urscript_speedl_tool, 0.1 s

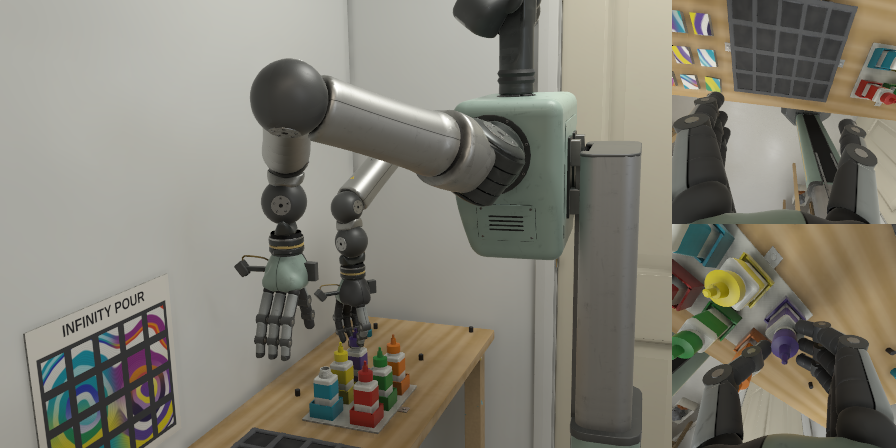R 21 630 1706, 1 100 -1, -44 1 90, 28, tips 0 -23 144, 23 21 146, 0 23 147, -23 21 146. L -95 450 1244, 0 100 0, 37 0 93, 126, tips 0 76 145, 23 -74 147, 0 -74 147, -23 -74 147. Base. Camera 1575, -1 20 98, 100 4 0

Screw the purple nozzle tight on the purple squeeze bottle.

speedl(in_tool([0.007, 0.001, -0.003, 0.01, 0.01, 1.82]), a=5) # right
rq_move(228) # right
set_thumb([0.000, 0.012, -0.002]) # right
set_index([0.000, -0.011, -0.001]) # right
set_middle([0.000, -0.020, 0.003]) # right
set_ring([0.000, -0.011, -0.001]) # right
speedl(in_tool([0.000, 0.000, 0.000, 0.00, 0.00, 0.00]), a=5) # left
rq_move(0) # left
set_thumb([0.000, 0.000, 0.000]) # left
set_index([0.000, 0.000, 0.000]) # left
set_middle([0.000, 0.000, 0.000]) # left
set_ring([0.000, 0.000, 0.000]) # left
set_base([0.000, 0.000, 0.00])
